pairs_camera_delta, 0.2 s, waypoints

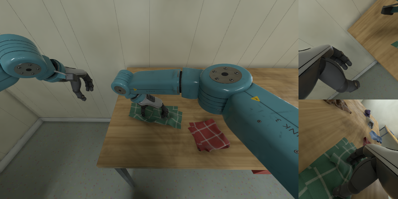R 19 71 514, 1 71 70, 100 0 -1, 77, tips 15 1 124, 21 92 125, 4 93 125. L -260 -27 446, 1 71 70, -1 70 -71, 43, tips 15 -18 124, 21 -76 126, 4 -76 125. Base. Head 0 45. Camera 1228, 0 -71 -71

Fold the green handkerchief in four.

R: position x=+0 y=+0 z=+0 rotation rx=+0.0 ry=-0.1 rz=+0.0 grip=-1 thumb thumb_x=+0 thumb_y=+0 thumb_z=+0 index index_x=+0 index_y=+0 index_z=+0 middle middle_x=+0 middle_y=-1 middle_z=+0 | L: position x=+0 y=+0 z=+0 grip=+1 thumb thumb_x=+0 thumb_y=+0 thumb_z=+0 index index_x=+0 index_y=+0 index_z=+0 middle middle_x=+0 middle_y=+0 middle_z=+0
